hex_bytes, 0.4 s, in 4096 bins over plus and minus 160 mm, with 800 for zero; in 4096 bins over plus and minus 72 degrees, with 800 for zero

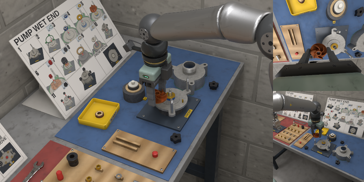R 3 741 899, 0 100 -1, 49 1 87, 57. Camera 1714, -5 62 78, 100 8 0

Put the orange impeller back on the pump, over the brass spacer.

7A2B0F8207FD8097F093A
